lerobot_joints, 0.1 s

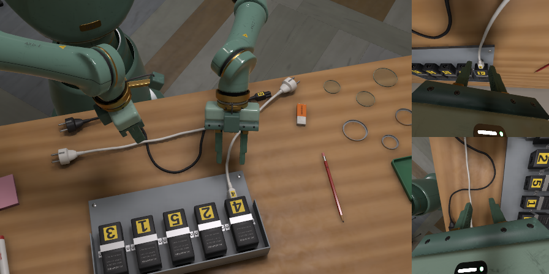R joints 110 12 -96 67 -103 94 -67, 601 -17 940, 1 21 -98, 100 4 2, 38. L joints 76 27 -56 76 76 -83 34, 710 157 874, 51 -22 -83, 47 88 6, 38. Torso joints 233. Camera 1150 -121 1768, -48 24 -84, 41 91 2
{"right_j1.pos": 109.8, "right_j2.pos": 11.7, "right_j3.pos": -96.1, "right_j4.pos": 66.6, "right_j5.pos": -103.3, "right_j6.pos": 94.1, "right_j7.pos": -67.2, "right_grip.pos": 35, "left_j1.pos": 76.3, "left_j2.pos": 26.7, "left_j3.pos": -56.3, "left_j4.pos": 75.8, "left_j5.pos": 76.0, "left_j6.pos": -83.3, "left_j7.pos": 34.2, "left_grip.pos": 35, "t1.pos": 233.4}

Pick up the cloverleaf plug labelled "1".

{"right_j1.pos": 107.7, "right_j2.pos": 11.3, "right_j3.pos": -93.6, "right_j4.pos": 68.4, "right_j5.pos": -103.6, "right_j6.pos": 90.1, "right_j7.pos": -60.9, "right_grip.pos": 35, "left_j1.pos": 76.5, "left_j2.pos": 30.6, "left_j3.pos": -55.5, "left_j4.pos": 79.3, "left_j5.pos": 84.8, "left_j6.pos": -87.4, "left_j7.pos": 25.1, "left_grip.pos": 35, "t1.pos": 233.4}
